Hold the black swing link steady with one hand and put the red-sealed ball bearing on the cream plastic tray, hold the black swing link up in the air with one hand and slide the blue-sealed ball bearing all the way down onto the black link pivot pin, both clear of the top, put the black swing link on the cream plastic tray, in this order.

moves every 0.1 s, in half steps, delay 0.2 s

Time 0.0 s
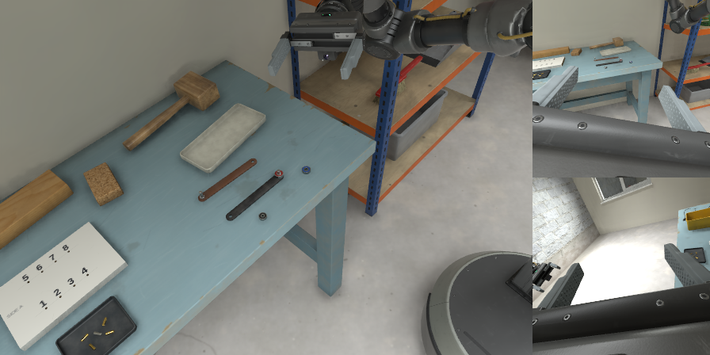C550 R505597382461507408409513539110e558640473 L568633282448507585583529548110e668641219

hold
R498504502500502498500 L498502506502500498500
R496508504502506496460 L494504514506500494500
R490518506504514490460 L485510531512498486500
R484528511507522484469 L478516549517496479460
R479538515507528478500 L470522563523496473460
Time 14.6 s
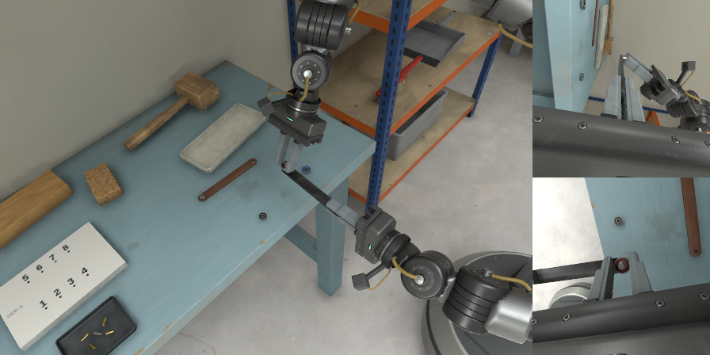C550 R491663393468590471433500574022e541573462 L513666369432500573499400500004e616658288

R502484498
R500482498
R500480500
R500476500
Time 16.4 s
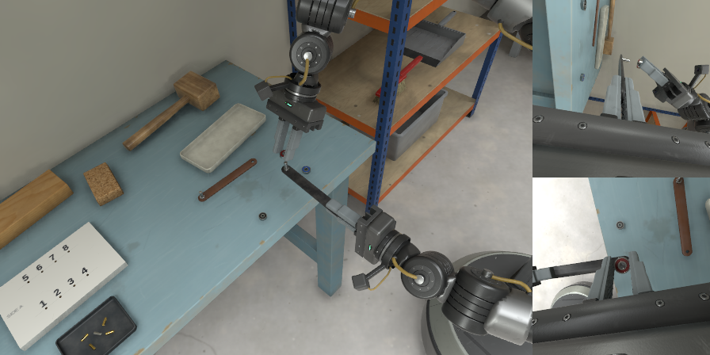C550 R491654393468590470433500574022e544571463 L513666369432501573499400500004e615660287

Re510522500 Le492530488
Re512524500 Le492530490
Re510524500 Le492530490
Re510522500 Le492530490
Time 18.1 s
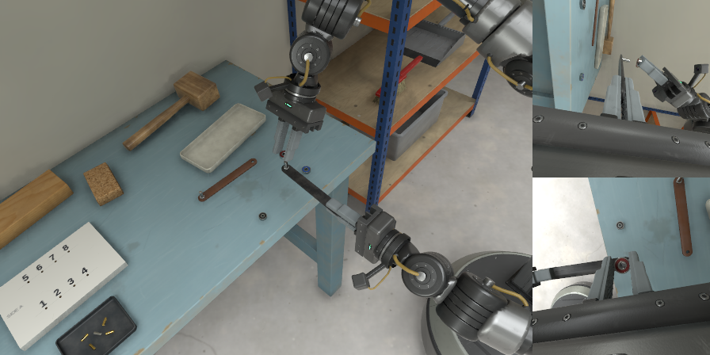C550 R490655393468590471433500574022e548582463 L513666369432500573499400500004e612673282

R399548526500512502500
R391550526500514502500
R391550530500514502500
R397546536500514502500
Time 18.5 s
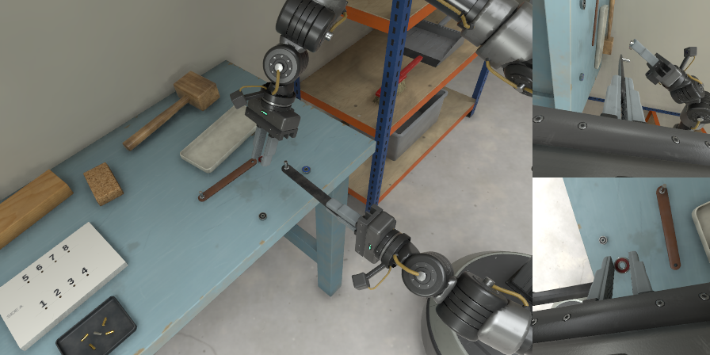C550 R476662397467590473437501578022e543584458 L513666369432501573499400500004e612673282

R404542549500514502500
R412538563500516502500
R425530581500516502500
R435524594500514502500
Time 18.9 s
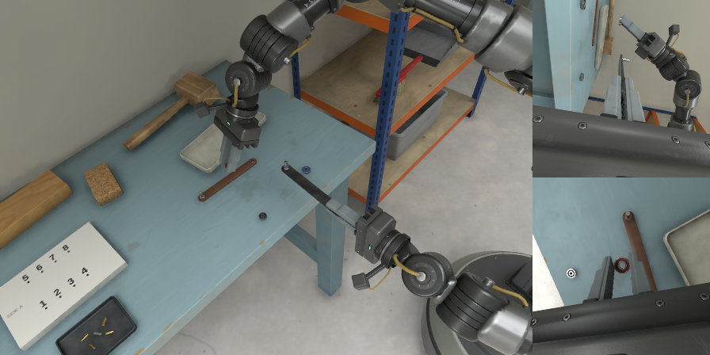C550 R458670402464590475444500583022e535589448 L513666369432501573499400500004e612673282

R443522600500512502500
R453524594500512502500
R463530577500510502500
R474536555500508502500
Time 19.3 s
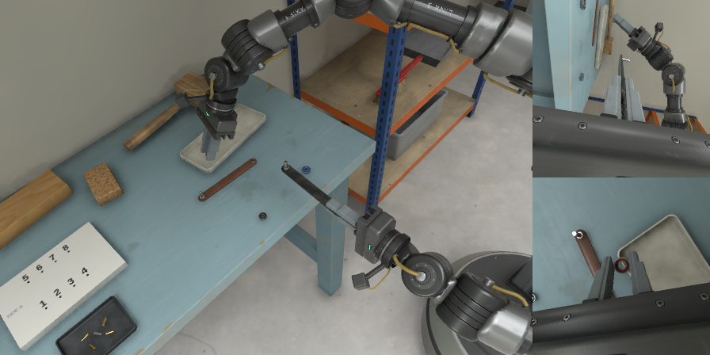C550 R443676421462590479453500588022e531596445 L513666369432501573499400500004e612673282

R487538530
R494534512
R500524502
R502516498
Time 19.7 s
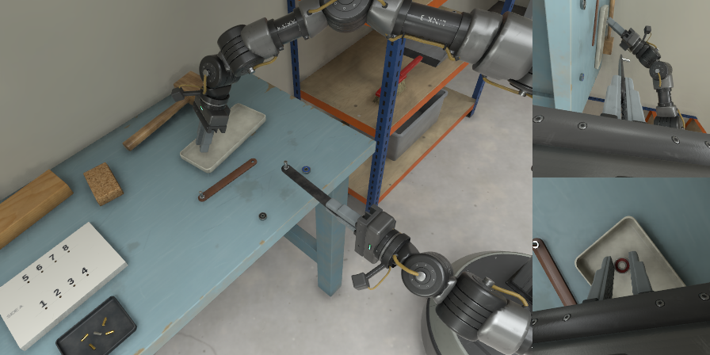C550 R437683433460590481457500590022e529603444 L513666369432501573499400500004e612673282

R502506498
hold
hold
hold
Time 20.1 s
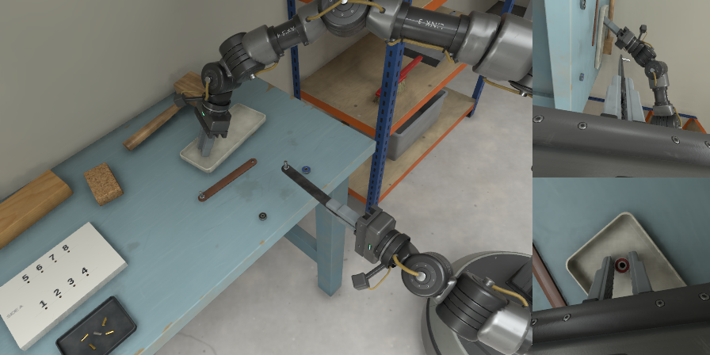C550 R437687433460590481457500591022e528605444 L513666369432501573499400500004e612673282

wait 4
R502498498500500500510
R502498498500500500507
hold
R500498500
hold
hold
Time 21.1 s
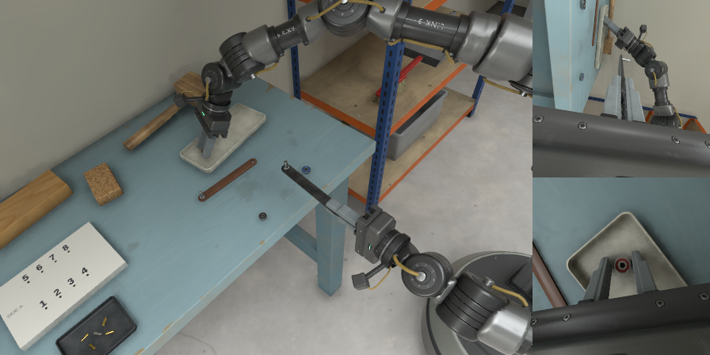C550 R437687433460590481458500591029e528605444 L513666369432500573499400500004e612673282

hold
R502490500
R504478500500500500512
R516464495e513478518
R532458489
R557462480500500498500
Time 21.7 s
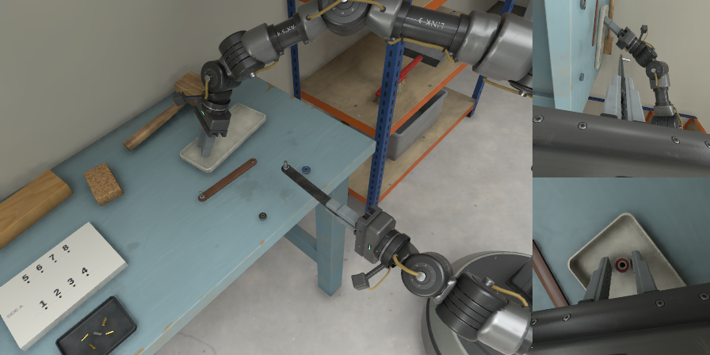C550 R437685433460590481458500591029e529604445 L513666369432501573499400500004e612673282

R577472475
R595486469502500498500
R607494464502500498500
R613498464502498496500
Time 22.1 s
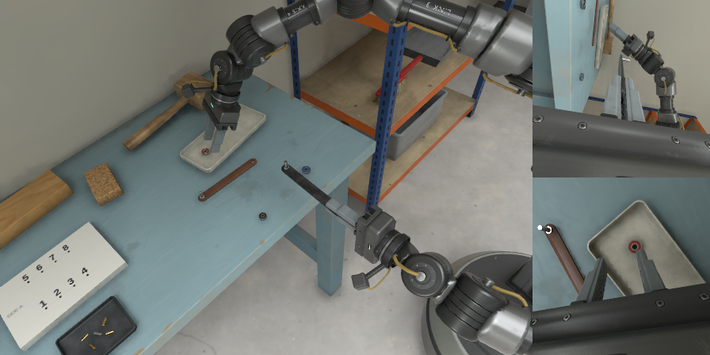C550 R447679429460590481458500591041e535597453 L513666369432500573499400500004e612673282

R615498464e544516564
R613498464e538522555
R615500462502500496500e532528547
R613500462e525524535
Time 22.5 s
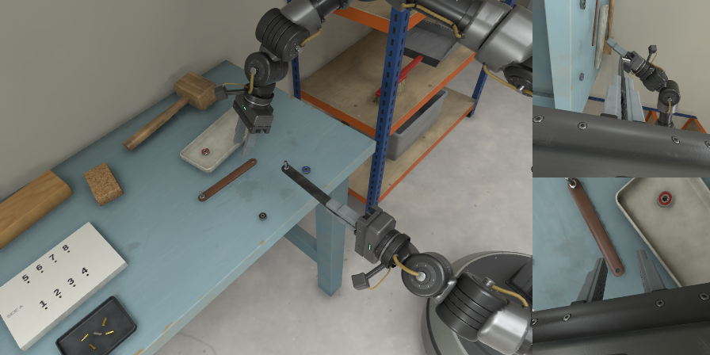C550 R467677423461590482457499590041e545597467 L513666369432500573499400500004e612673282

R611500464502500496500
R601500468500500496500
R585500473500500496500
R561502480
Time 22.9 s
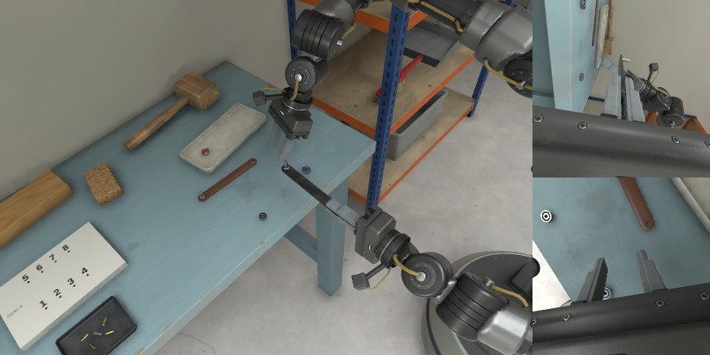C550 R489677415462591483457499590041e550602475 L513666369432500573499400500004e612673282

R540502487
R520500493
hold
hold
